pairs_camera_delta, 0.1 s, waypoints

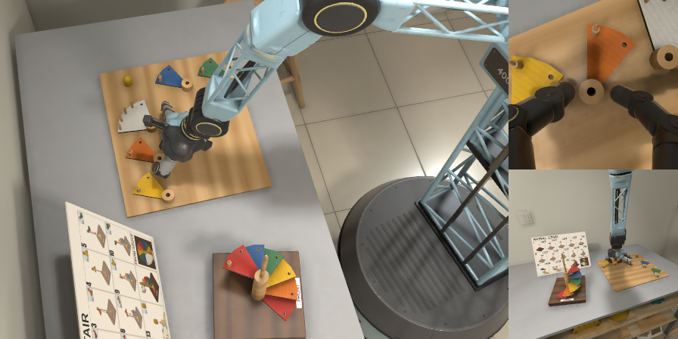R -226 -36 1582, -50 30 81, 20 -87 45, 37, tips 0 -32 176, 30 125 157, 0 29 178, -30 124 157. Camera 1433, 6 -47 -88

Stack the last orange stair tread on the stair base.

position x=-1 y=+5 z=+9 rotation rx=+0.0 ry=-0.1 rz=+0.1 grip=-11 thumb thumb_x=+0 thumb_y=+6 thumb_z=+0 index index_x=+0 index_y=+0 index_z=+0 middle middle_x=+0 middle_y=-5 middle_z=+0 ring ring_x=+0 ring_y=+0 ring_z=+0
